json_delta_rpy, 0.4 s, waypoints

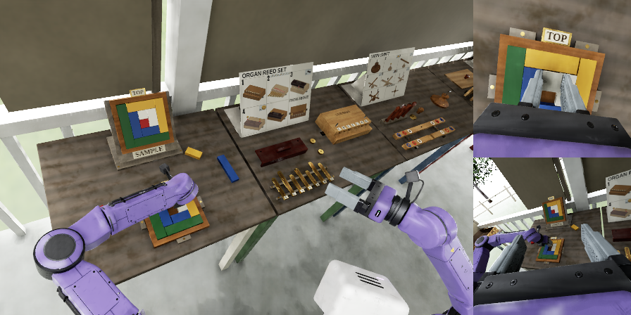R 413 -152 470, 63 73 -26, 69 -68 -24, 94. L 547 257 60, 34 16 -93, 43 -90 0, 32. Base. Camera 47 239 1003, 59 -19 -78, -2 -97 22

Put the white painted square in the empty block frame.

{"right": {"position": {"x": 0.3, "y": -0.6, "z": -0.2}}, "left": {"position": {"x": -0.1, "y": 0.9, "z": -3.1}, "rotation": {"roll": -2.1, "pitch": 4.1, "yaw": 0.2}, "grip": 0.00}}
